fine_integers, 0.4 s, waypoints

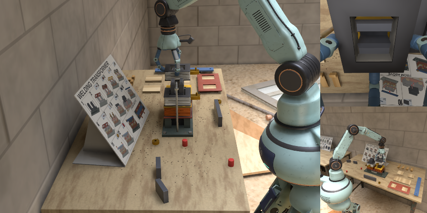R 360 -370 201, -2 1 -100, 64 77 0, 81, tips 0 -59 146, 50 31 147, -23 15 144. Base. Camera 556 1248 802, -8 -90 -43, -99 11 -4
35967,-36998,20054,-10630,-29290,-87,8075,0,-5863,14630,5002,3120,14690,-2313,1496,14360,0,0,0

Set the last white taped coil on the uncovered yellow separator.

35852,-36915,15393,-10595,-29185,-64,6588,0,-2563,14150,1609,-603,13473,-1598,1004,14061,-3,-20,0
